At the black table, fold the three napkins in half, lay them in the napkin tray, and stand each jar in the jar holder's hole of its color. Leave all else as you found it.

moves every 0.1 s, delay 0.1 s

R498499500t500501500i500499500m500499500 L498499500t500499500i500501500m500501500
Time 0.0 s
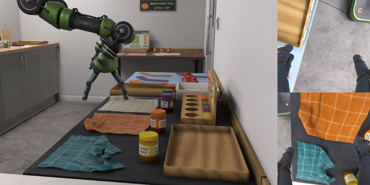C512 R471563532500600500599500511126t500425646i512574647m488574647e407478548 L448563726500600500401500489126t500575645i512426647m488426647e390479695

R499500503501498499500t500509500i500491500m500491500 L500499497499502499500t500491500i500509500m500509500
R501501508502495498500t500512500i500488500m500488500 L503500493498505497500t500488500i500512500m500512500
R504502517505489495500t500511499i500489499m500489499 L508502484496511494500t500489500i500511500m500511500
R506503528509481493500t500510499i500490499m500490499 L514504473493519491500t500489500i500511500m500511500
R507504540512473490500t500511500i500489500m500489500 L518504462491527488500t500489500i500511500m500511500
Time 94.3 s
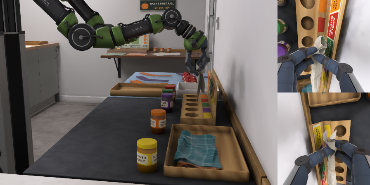C512 R563544552526597496405526515000t500511639i512522645m488522645e446511552 L571544602526597495595474485000t500490639i512478645m488479645e459511636

B509428498
L498498500 B510426499
B510425499
B509426499
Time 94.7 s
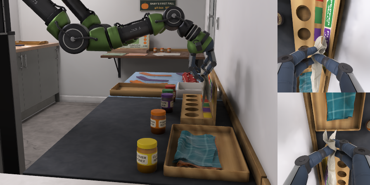C512 R562544520526597496405526515000t500511639i512522645m488522645e445511521 L569544571526597495595474485000t500490639i512478645m488479645e458511605

B509428498
B508431498
B508434499
B507438499
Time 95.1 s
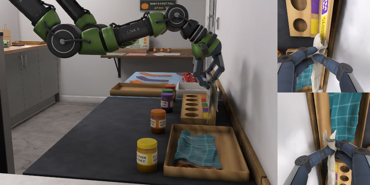C512 R560544490525597496405526516000t500511639i512522645m488522645e443511492 L568544540526597495595474484000t500490639i512478645m488479645e457511576

B507443499
B506449499
B506456499
B505463499
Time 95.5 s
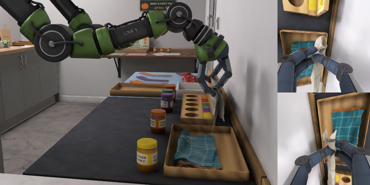C512 R559544468525597496405526516000t500511639i512522645m488522645e442511471 L567544518526597496595474484000t500490639i512478645m488479645e456511554

B504471499
B502479500
B501488500
hold
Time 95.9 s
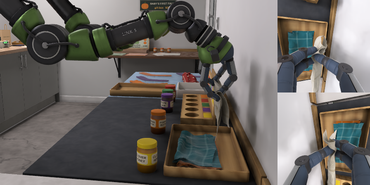C512 R558544458525597496405526516000t500511639i512522645m488522645e442511461 L567544508526597495595474484000t500490639i512478645m488479645e456511545

hold
hold
hold
hold
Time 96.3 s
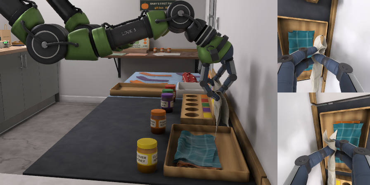C512 R558544459525597495405526516000t500511639i512522645m488522645e442511461 L567544510526597495595474484000t500490639i512478645m488479645e456511545

hold
hold
hold
hold
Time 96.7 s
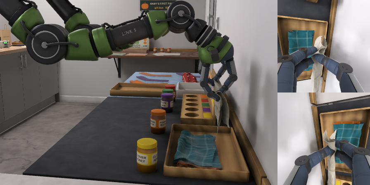C512 R558544459525597495405526516000t500511639i512522645m488522645e442511461 L567544509526597495595474484000t500490639i512478645m488479645e456511545

L499499501
hold
hold
R502502499 L502502499
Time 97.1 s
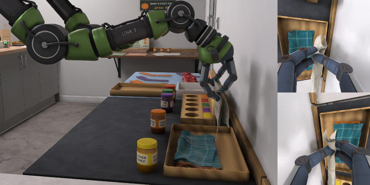C512 R558544459525597495405526516000t500511639i512522645m488522645e442511461 L567544509526597495595474484000t500490639i512478645m488479645e456511545

R505506499 L505506499
R512513497500500499500 L513514498500500499500
R519521496 L520521497
R524527495 L525527495
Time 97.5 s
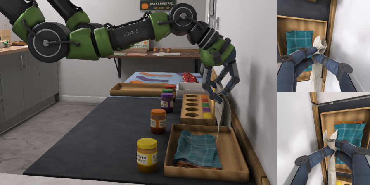C512 R561547458526597495405526516000t500511639i512522645m488522645e444509461 L570547508526596495595474484000t500490639i512478645m488479645e458509544

R525531495500500498500 L525531495500500498500
R520532496 L521531496
R513531497500500497500 L513531497500500497500
R501526499500500497500 L501526499500500497500
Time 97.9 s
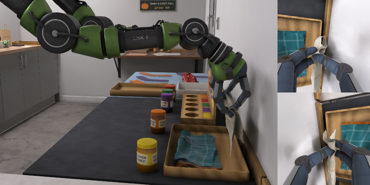C512 R569557457527596495405527516000t500511639i512522645m488522645e450503460 L577557507527596496595472484000t500490639i512478645m488479645e464503542

R490522501499500496500 L490522501499500497500
R480516503499500496500 L480516503499500496500
R473513504499500496500 L473513505499500496500
R471514504499499496500 L471515505499500495500
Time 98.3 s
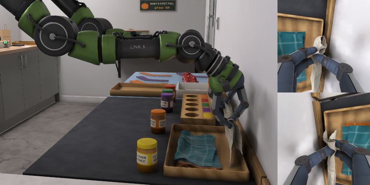C512 R565563457531595495406531516000t500511639i512522645m488522645e445508461 L574563507531595495594469484000t500489639i512478645m488480645e459508544

R472519504499500495500 L472519505499500495500
R474525504499500493500 L474525505499500493500
R475530504499500492500 L475529504499500492500
R473531504499500490500 L473531504499500491500
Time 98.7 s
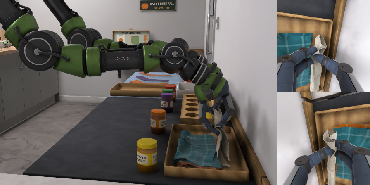C512 R558570459536593494408537516000t500511639i512522645m488522645e434517461 L566570509537593494592463485000t500489639i512478645m488479645e449517547

R471530505498499490500 L471530505499500490500
R469527505498499489500 L470527505499500489500
R469525505498500490500 L469526505498500490500
R471523504499500491500 L471523505498501491500
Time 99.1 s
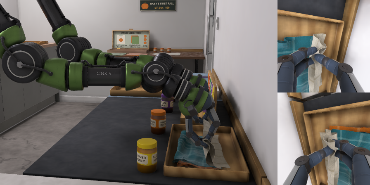C512 R549579460546588492413547515000t500511639i512522645m488522645e422525461 L558579510546588493587453486000t500489639i512478645m488480645e437525550

R473521504499500492500 L473521504498501492500
R478518504499500494500 L479517504499501493500
R484513503499500495500 L484513503
R490508502 L490508502500500497500
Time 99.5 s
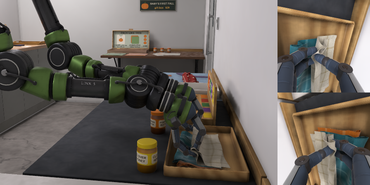C512 R542585461552585491417553514000t500511639i512522645m488522645e414529462 L551585511553585491583447486000t500489639i512478645m488480645e429529553

hold
L497501500m500510497
hold
hold
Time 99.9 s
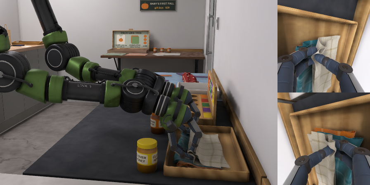C512 R541586461554584491417554514000t500511639i512522645m488522645e413529462 L550586511554584491583446486000t500489639i512478645m488480645e428529553

hold
hold
hold
R499499499
hold
hold
R499498499
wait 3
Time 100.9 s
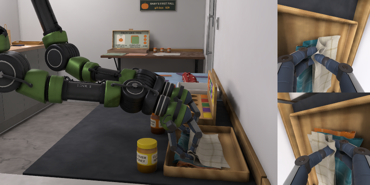C512 R541586461554584491417554514000t500511639i512522645m488522645e412529461 L550586511554584491583446486000t500489639i512478645m488480645e428529553

Rt500504497
Rt500497500i500493498m500494499 Lt500502499i500505499m500508498
Rt500482505i500495500m500495500 Lt500517504i500504501m500505500
Rt500472507i500498501m500497502 Lt500528506i500503502m500501501
Rt500473506 Lt500528506m500499502
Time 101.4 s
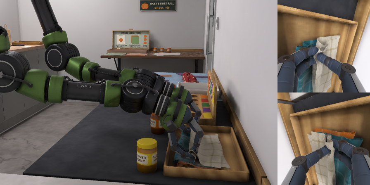C512 R541586461554584491417554514005t500496643i512518645m488518645e412529461 L550586511554584491583446486005t500504643i512481646m488483645e428529553

Rt500484502 Lt500517503
Lt500506501
Rt500498500 Lt500501500
hold
R497497500 L497496501
R495493501 L495492501
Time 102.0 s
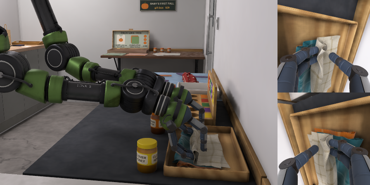C512 R541586461554584491417554514022t500480645i512519646m488519647e412529461 L550586511554584491583446486022t500520646i512481647m488481647e428529553

R490486501 L491485502
R486477502500500501500 L486477503
R479468503501500503500 L479468504500499503500
R473460504501500507500 L473460505501500507500
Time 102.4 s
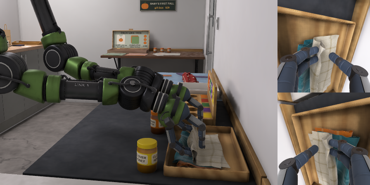C512 R539582461553584491417554514022t500480645i512519646m488519647e408531461 L547582512554584491583446486022t500520646i512481647m488481647e424531555

R469455505502499511500 L469456505502500511500
R468456506502499514500 L468456504502501514500
R473463506502499513500 L472463503502501513500
R479472505502499511500 L479472502501501511500
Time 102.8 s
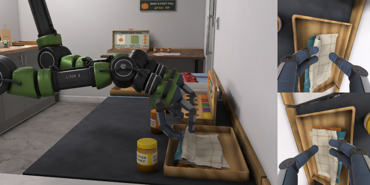C512 R530569463544589492412545515022t500480645i512519646m488519647e403532461 L539569514545589493588455486022t500520646i512481647m488481647e420532557

R487483503 L486483501
L492491501501500504500
R496496500500500502500
hold
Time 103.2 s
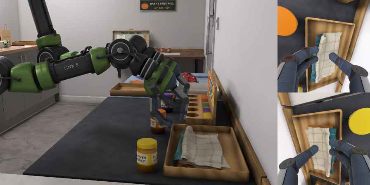C512 R526564464537593494409538515022t500480645i512519646m488519647e404532461 L534564514538592493591462485022t500520646i512481647m488481647e419532557

R499498500 L499498500
hold
Rt500496500i500503500m500504500 Lt500503500i500497500m500497500
R498500500501501501500t500488500i500512500m500512500 L498500501499499501500t500511500i500489500m500489500
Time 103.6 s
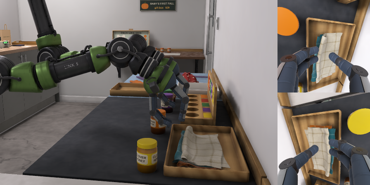C512 R526563464537593494409537515022t500480645i512519646m488519647e404532461 L534563514537593494591462485022t500520646i512481647m488481647e420532556

R496500499501502502500t500480500i500520500m500520500 L497500503499498502500t500519500i500481500m500481500
R492501497503505503500t500479500i500522500m500522500 L494501507498495505500t500522500i500478500m500478500
R489501495504508505500i500515500 L491502510498492507500
R485503494505511508500 L488503514498488509500
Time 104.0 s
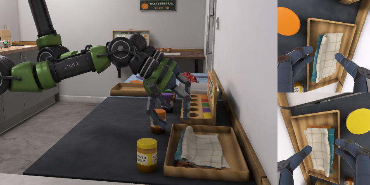C512 R525564463535594494408535518063t500459646i512539647m488539647e404532461 L533564515535594494593465487062t500540646i512461647m488461647e420532557

R482503493506514510500 L486503517498486511500
R480504492506515511500 L485504519498485512500
R480504492505516511500 L485504519498484512500
R479504492505516511500 L484504519498484513500
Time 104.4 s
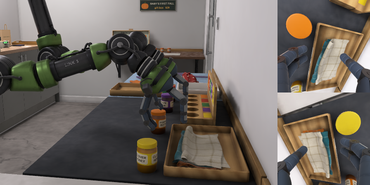C512 R519565461525597496409525533072t500455646i512544646m488544647e405532461 L529565520525597496597475501072t500545646i512456647m488456647e421532557

R480504492504516511500 L484504519499483513500
R479504491504516512500 L484504519499483513500
R480504491504516512500 L484504519500483512500
R481504492503515511500 L485504518500484511500
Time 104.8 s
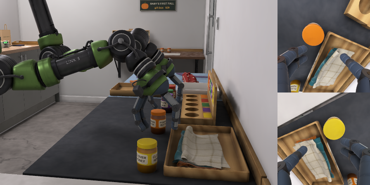C512 R513567459513599498414512549072t500455646i512544646m488544647e406531461 L524567526512599497598488519072t500545646i512456647m488456647e422532557

R483504493503514510500 L486503517501486510500
R486503495502511508500 L489503513501489508500
R489502496501508506500 L491502509501492506500
R493501498500505504500 L495501505501495504500
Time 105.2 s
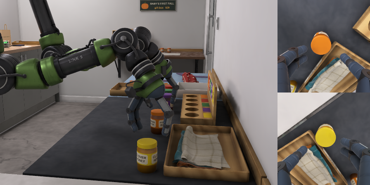C512 R508568457503600500421502561072t500455646i512544646m488544647e408531461 L520568531503600499594498533072t500545646i512456647m488456647e424531557

R496500499
hold
hold
hold
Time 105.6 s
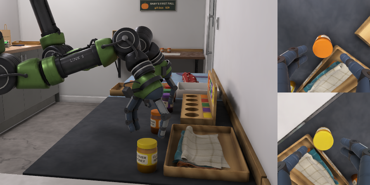C512 R507568456500600500423500563072t500455646i512544646m488544647e409531461 L520568532500600500593500536072t500545646i512456647m488456647e424531556

R499502500 L498502501
R499506499 L498506501
R499512499 L497512501
R499518498 L497518500
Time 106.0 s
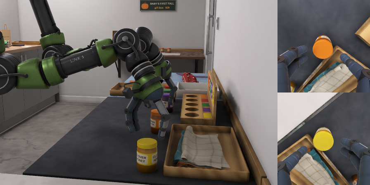C512 R507570456500600500423500563072t500455646i512544646m488544647e408531461 L519570532500600500593500536072t500545646i512456647m488456647e424531557

R499524498 L497524500
R499527498 L497527500
R499527499 L498527500
R499525500 L498525500
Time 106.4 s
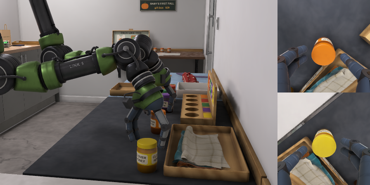C512 R507577455500600500423500563072t500455646i512544646m488544647e407531461 L519577532500600500593500536072t500545646i512456647m488456647e422532557

R499519500 L499519500
R499514500 L499514500
hold
hold
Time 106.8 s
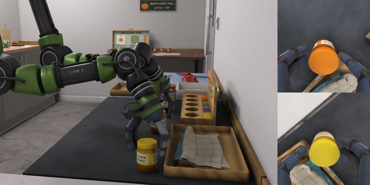C512 R507583455500600500423500563072t500455646i512544646m488544647e407531461 L519583532500600500593500536072t500545646i512456647m488456647e422532557

hold
Rt500504500i500496500m500496500 Lt500496500i500504500m500504500
Rt500505500i500495500m500495500 Lt500495500i500505500
Rt500505500i500495500 Lt500495500m500505500
Rt500505500i500495500m500495500 Lt500495500i500505500m500505500
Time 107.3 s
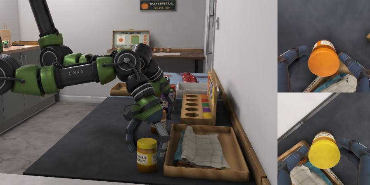C512 R507583455500600500423500563065t500458646i512541646m488541647e407531461 L519583532500600500593500536065t500542646i512459647m488459647e422532557

Rt500505500i500495500m500495500 Lt500495500i500505500m500505500
Rt500505500i500495500m500495500 Lt500495500i500505500m500505500
Rt500505500i500495500m500495500 Lt500495500i500505500m500505500
Rt500505500i500495500m500495500 Lt500495500i500505500m500506500
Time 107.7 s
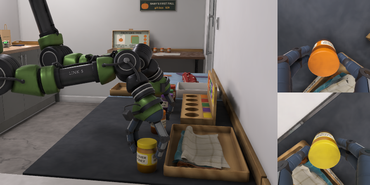C512 R507583455500600500423500563054t500464646i512535646m488536647e407531461 L519583532500600500593500536055t500536646i512465647m488465647e422532557

Rt500505500i500495500m500495500 Lt500500499i500505500m500506500
Rt500499500i500501500m500494500 Lt500501500i500505500m500501500
Rt500505499i500496499m500496499 Lt500493499i500504499m500504499
Rt500512497i500491498m500492498 Lt500485497i500506498m500507498
